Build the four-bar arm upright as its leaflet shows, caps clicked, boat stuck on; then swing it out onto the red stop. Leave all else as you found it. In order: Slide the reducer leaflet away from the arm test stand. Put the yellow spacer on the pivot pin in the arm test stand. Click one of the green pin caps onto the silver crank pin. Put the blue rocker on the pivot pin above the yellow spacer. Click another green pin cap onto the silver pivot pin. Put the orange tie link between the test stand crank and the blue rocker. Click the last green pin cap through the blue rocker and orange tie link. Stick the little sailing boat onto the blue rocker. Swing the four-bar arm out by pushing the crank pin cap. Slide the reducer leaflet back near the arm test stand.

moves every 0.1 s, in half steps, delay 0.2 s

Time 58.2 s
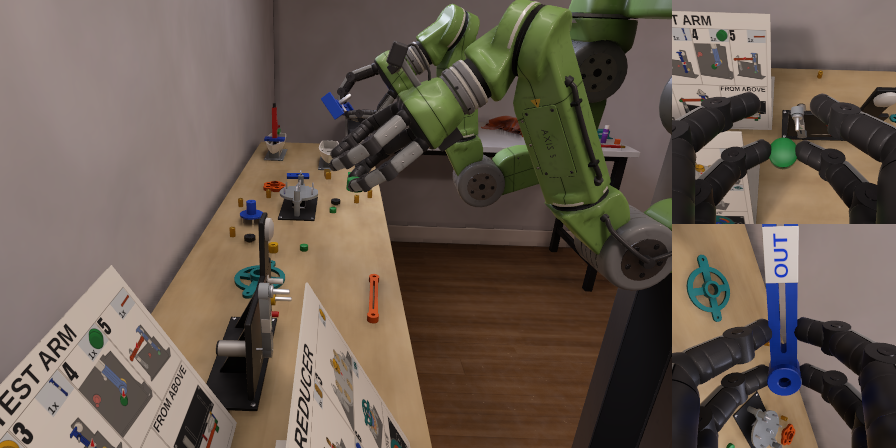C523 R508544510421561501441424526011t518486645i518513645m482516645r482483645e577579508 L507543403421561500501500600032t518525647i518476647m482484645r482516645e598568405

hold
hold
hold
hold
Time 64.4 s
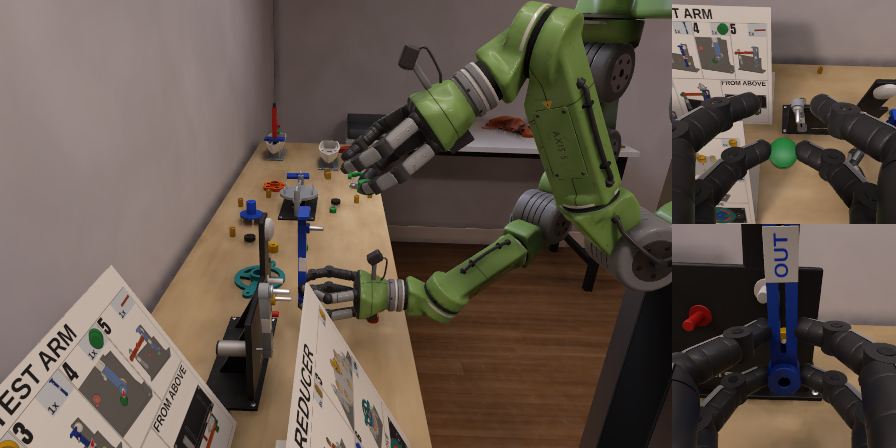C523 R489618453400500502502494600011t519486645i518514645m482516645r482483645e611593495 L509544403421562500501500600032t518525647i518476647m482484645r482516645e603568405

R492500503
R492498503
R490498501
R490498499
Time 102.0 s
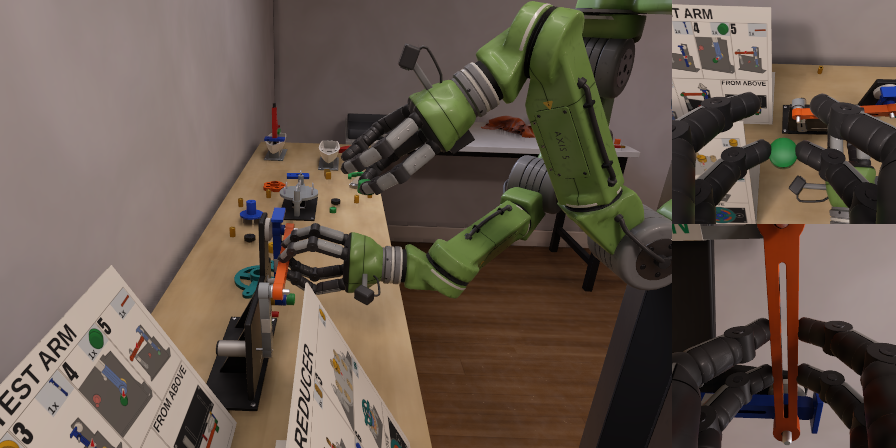C523 R483590430400500506499402483012t518487646i518514645m482514645r482486645e599571479 L509544403421562500501500600032t518525647i518476647m482484645r482516645e603567405

hold
R500500502
hold
hold
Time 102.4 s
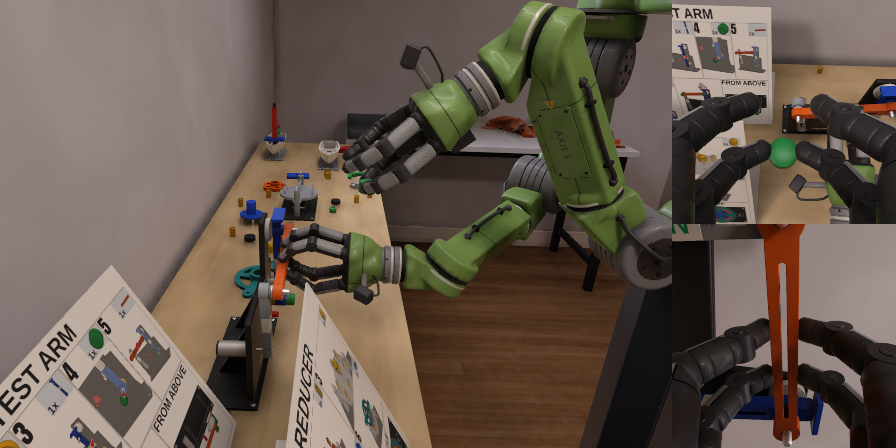C523 R483590430400500506499402483012t518487646i518514645m482514645r482486645e599571479 L509544403421562500501500600032t518525647i518476647m482484645r482516645e603567405

hold
hold
hold
R502498502
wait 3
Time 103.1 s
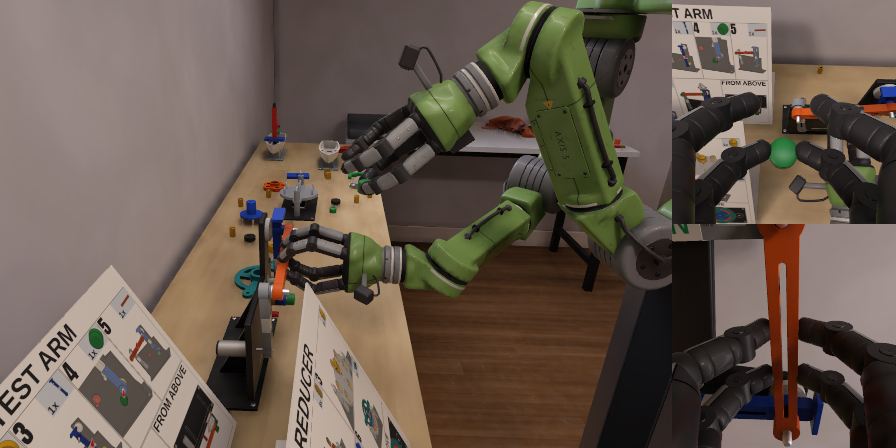C523 R483590430400500506499402483012t518487646i518514645m482514645r482486645e599571479 L509544403421562500501500600032t518525647i518476647m482484645r482516645e603567405

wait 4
Rt500514494i500479491m500481492r500519492
Rt500505498i500493498m500493498r500507498
Rt500499500i500501500m500501500r500499500
Rt500499500i500501500
Rt500498500i500501500m500501500r500499500
Rt500498500i500502500m500502500r500498500
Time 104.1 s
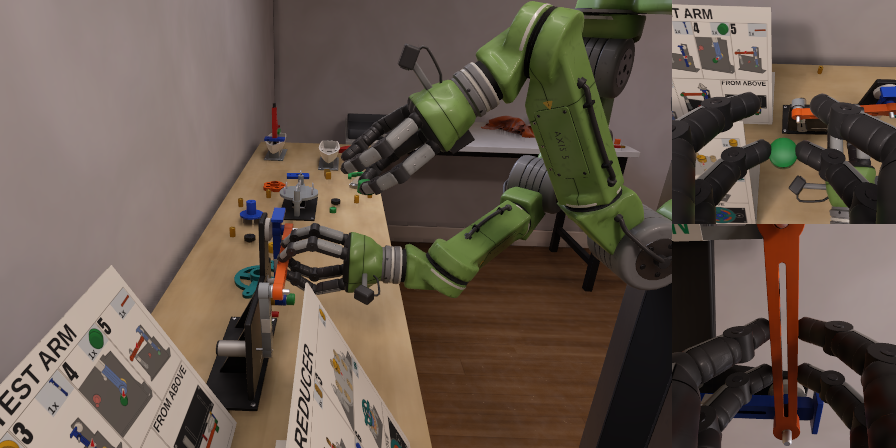C523 R484590430400500506499402483015t518485646i518516646m482516646r482485646e599571479 L509544403421562500501500600032t518525647i518476647m482484645r482516645e603567405

Rt500494500i500506500m500506500r500494500
Rt500489500i500512500m500511500r500488500
Ri500509500
Ri500506501
hold
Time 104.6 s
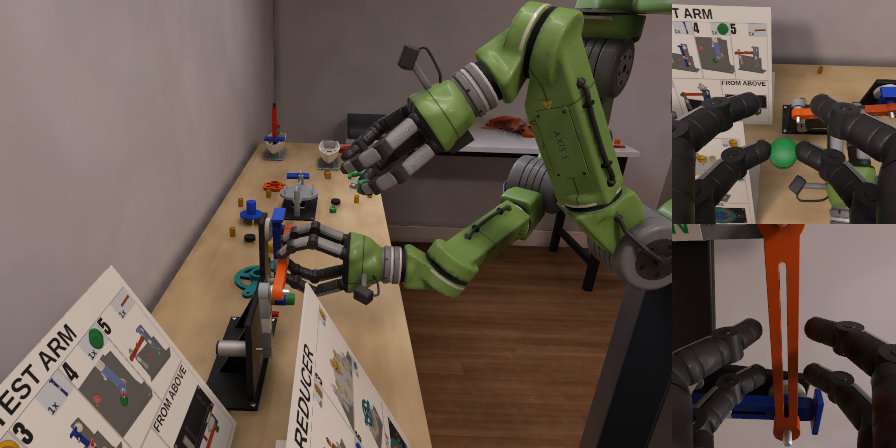C523 R483590430400500506499401483032t518476646i518524646m482524646r482477646e599571479 L509544403421562500501500600032t518525647i518476647m482484645r482516645e603567405

hold
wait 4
R506498501
R527496506498500500500
R545492514492502499500
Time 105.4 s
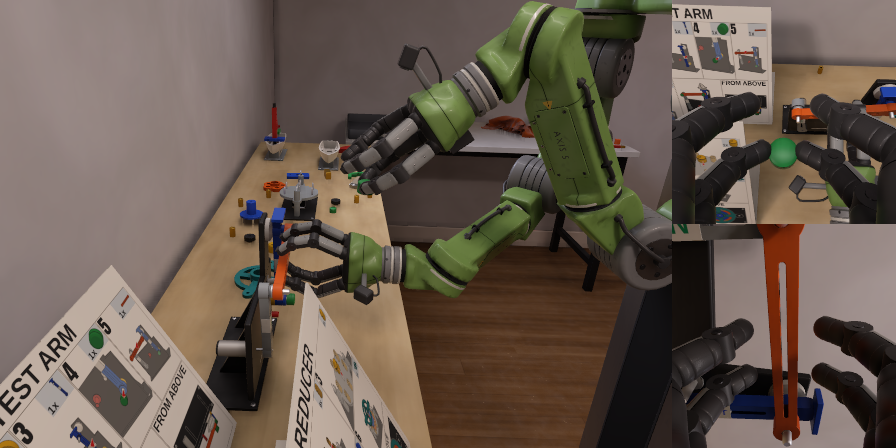C523 R483590430400500506499401483039t518473646i518528647m482528646r482472646e599571479 L509544403421562500501500600032t518525647i518476647m482484645r482516645e603567405

R544476542475508494500
R531458569459514490500
R522446586451516489500e536492547
R520444590449518487500 L502502502500498502500
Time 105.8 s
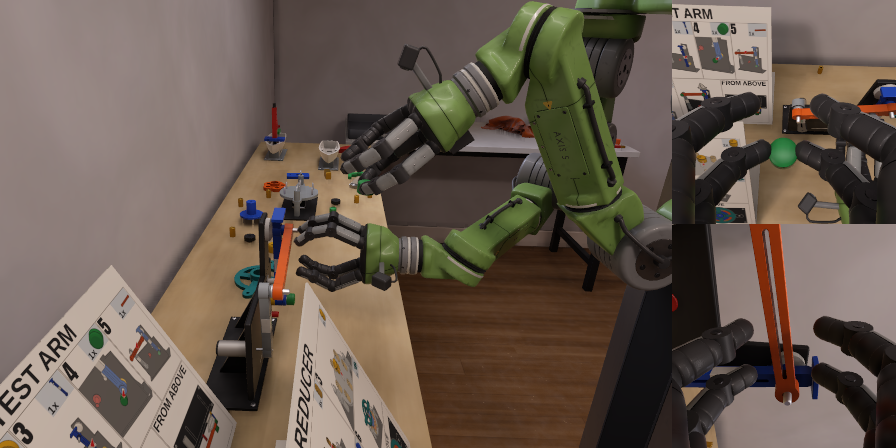C523 R491587436400504509496400495039t518473646i518528647m482528646r482472646e605571484 L509544403421562501501500600032t518525647i518476647m482484645r482516645e603567405

R520444590447520487500 L500516504509492511500
R522442590447520487500e516482521 L498532504518482524500e526572504
R522444590447520487500 L496548504525474536500
R523444592445518487500 L497556506530470543500
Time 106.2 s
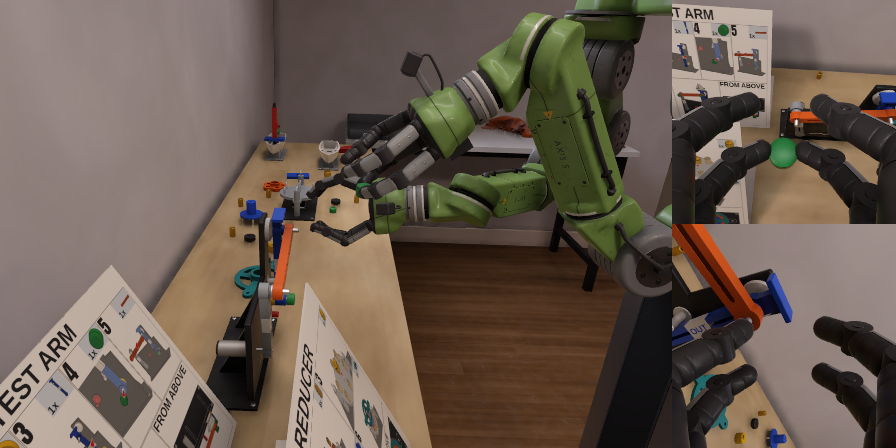C523 R495576454403518517488406533039t518473646i518528647m482528646r482472646e613567494 L508546403418558500497496600032t518525647i518476647m482484645r482516645e604570405

R523446592447518487500 L497562508534468547500
R523444592447518487500 L497560510534468547500
R523444592446520485500 L497550508528472542500
R521444592446520485500 L497540506521480532500
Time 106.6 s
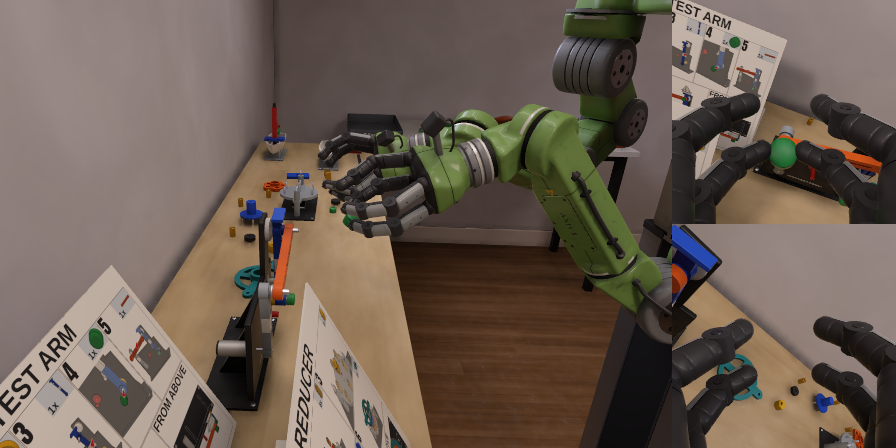C523 R500565473408535518486428568039t518473646i518528647m482528646r482472646e619568501 L507558404406531490480469593032t518525647i518476647m482484645r482516645e619589406

R521446592446520485500 L497534506519482526500
R522446590447518487500 L496532504518482524500
R522444590449518487500 L496532504518484524500
R522448586451518487500 L497532506518484524500
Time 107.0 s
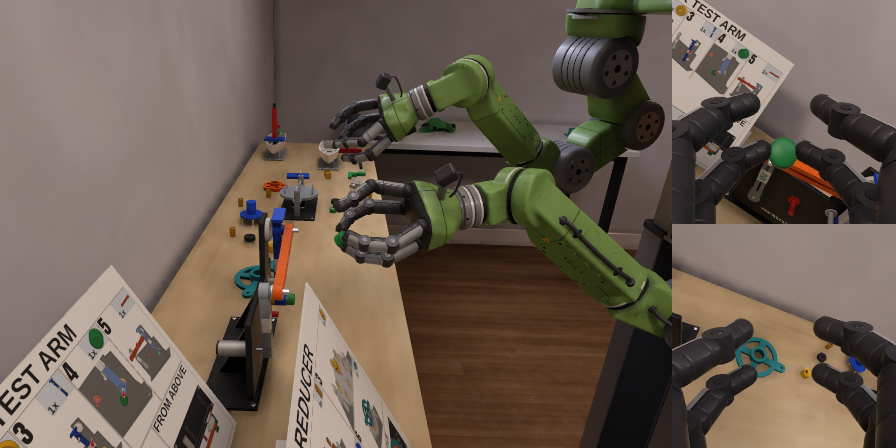C523 R505554492414550513491461592039t518473646i518528647m482528646r482472646e619568503 L506566405403512478475450583032t518525647i518476647m482484645r482516645e631596405

R519454575457516488500e397524516 L497532506518482524500e500506496
R516464559465512491500 L496534504519482526500
R505476536479506494500 L492548505525476534500
R503490514 L491556507532468543500
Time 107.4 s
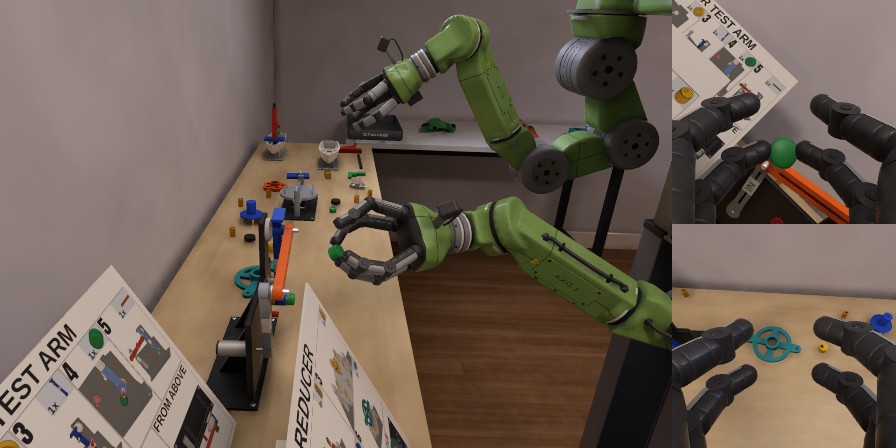C523 R509545508419559503500494600039t518473646i518528647m482528646r482472646e607569505 L505572406405499467476435572032t518525647i518476647m482484645r482516645e633598403

L493560509535466549500
L491558509535466551500
L485554509534468545500
L479546508530472539500
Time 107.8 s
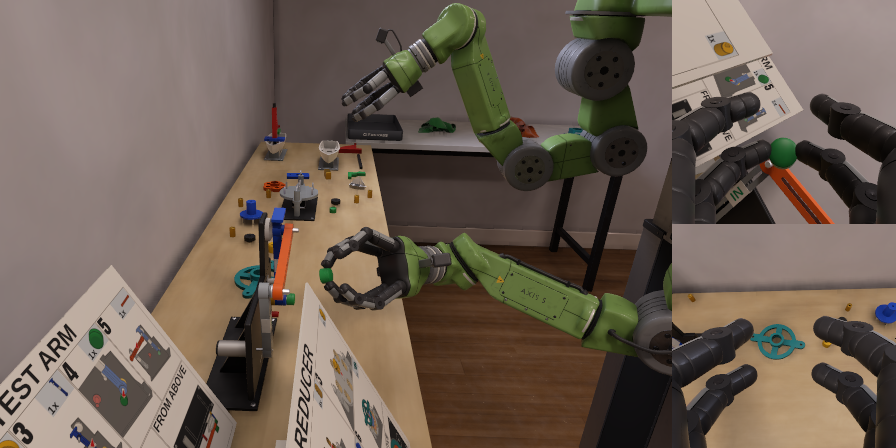C523 R510543511421561501501500600039t518473646i518528647m482528646r482472646e601569507 L503584407418481446486415551032t518525647i518476647m482484645r482516645e625602405

L470526503518482522500
L466508499
L478500498502498502500
L494500497502500500500
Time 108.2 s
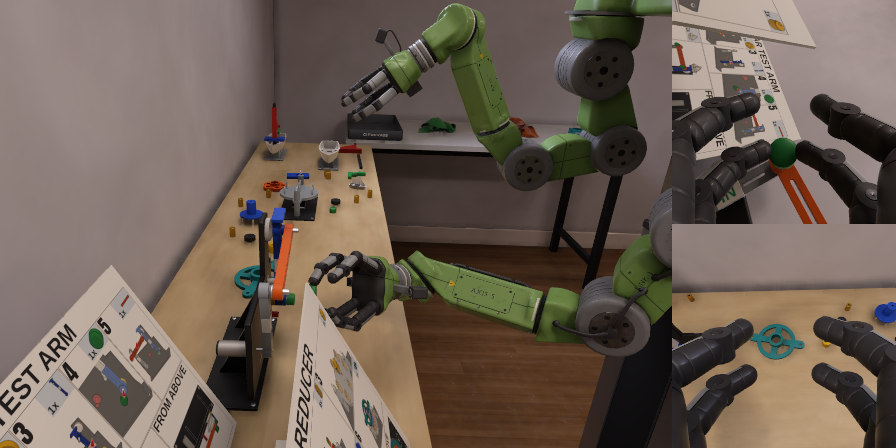C523 R509543512421561501501500600039t518473646i518528647m482528646r482472646e601569507 L498592408433474430500406535033t518525647i518476647m482484645r482516645e609601414

hold
hold
hold
hold
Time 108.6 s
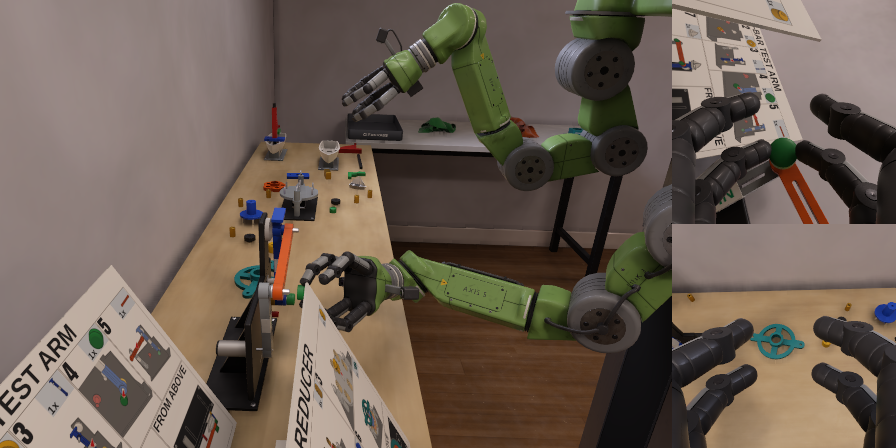C523 R510543511421561501501500600039t518473646i518528647m482528646r482472646e601569507 L496592408433475430500406534033t518525647i518476647m482484645r482516645e606601416

R500500498 L502498500
hold
R502500498
hold
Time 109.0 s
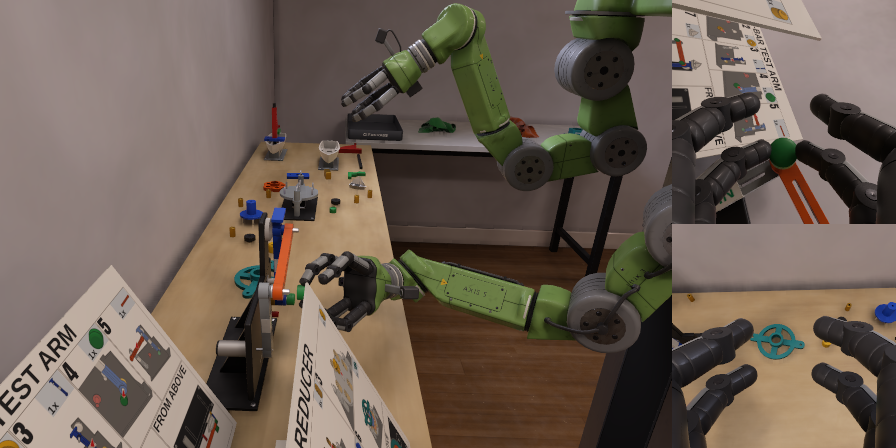C523 R509543511421561501501500600039t518473646i518528647m482528646r482472646e601569507 L496592408433475430500406534033t518525647i518476647m482484645r482516645e606601416

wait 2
L500500498
L498500498
L496500498
L494500499
L492498499
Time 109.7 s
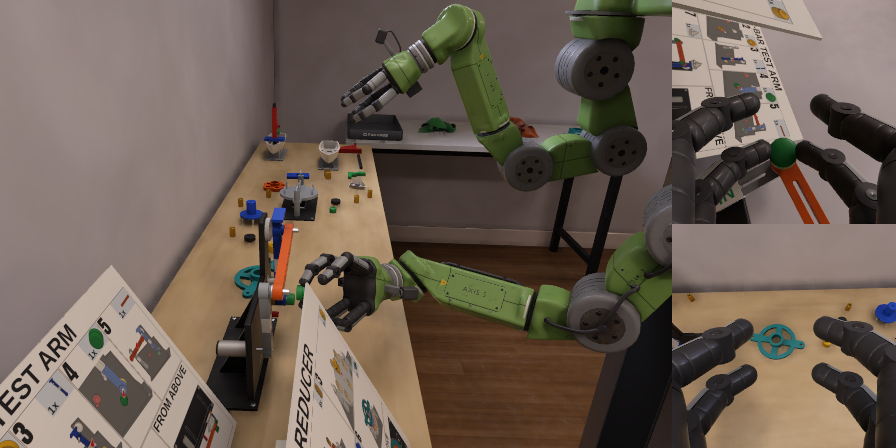C523 R509543511421561501501500600039t518473646i518528647m482528646r482472646e601569507 L495592408433475430500406534033t518525647i518476647m482484645r482516645e605601416

L490498499
L490498499
L492498499
L492498501
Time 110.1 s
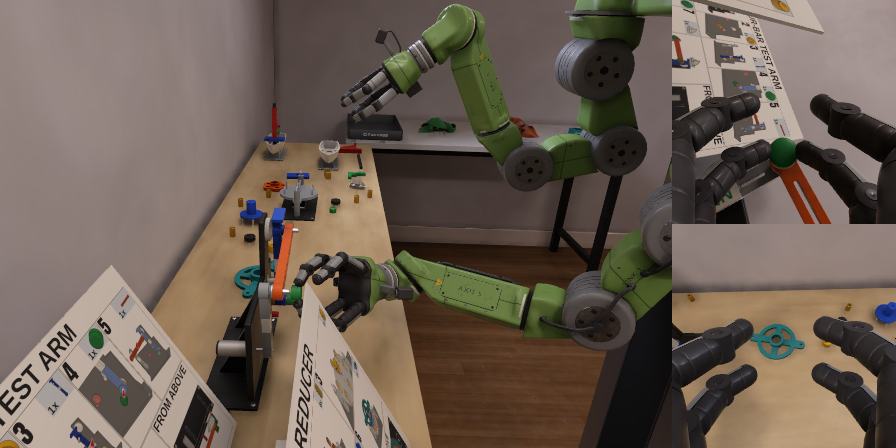C523 R509543511421561501501500600039t518473646i518528647m482528646r482472646e601569507 L493592408433475430500406534033t518525647i518476647m482484645r482516645e603600416

L490500499
L490500499
L494500499
L502498500
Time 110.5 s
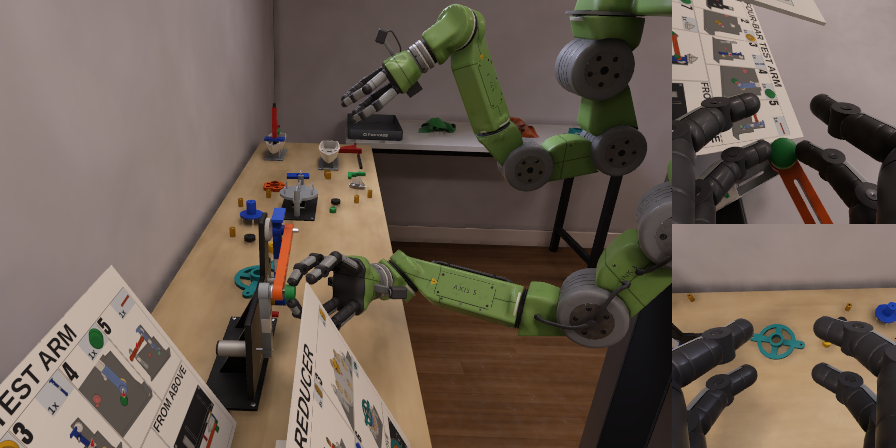C523 R509543511421561501501500600039t518473646i518528647m482528646r482472646e601569507 L491592408433475430500406534033t518525647i518476647m482484645r482516645e601600417

hold
hold
hold
hold
